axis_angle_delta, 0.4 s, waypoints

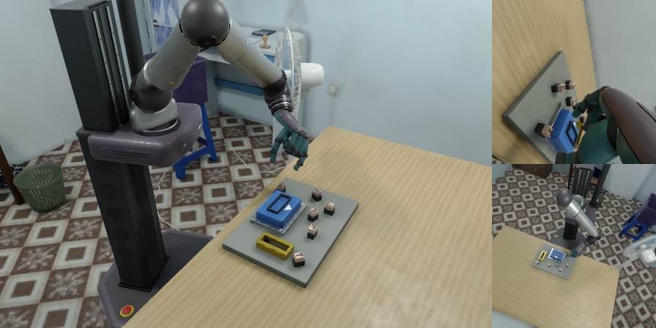R 448 -37 862, -22 -60 -77, 94 -34 -1, 38, tips 15 10 125, 15 81 126, 6 44 74, -10 40 66, -21 39 60. Camera 566 -908 1424, -21 81 -54, 97 24 -2

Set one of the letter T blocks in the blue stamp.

position: -0.3 -1.1 -3.2; rotation: 0.19 -0.65 0.73 0.2; gripper: 2.0; thumb: 0.0 1.1 0.0; index: 0.1 -1.1 -0.1; middle: 0.0 0.0 -0.1; ring: 0.0 0.0 0.0; little: 0.0 0.0 0.0
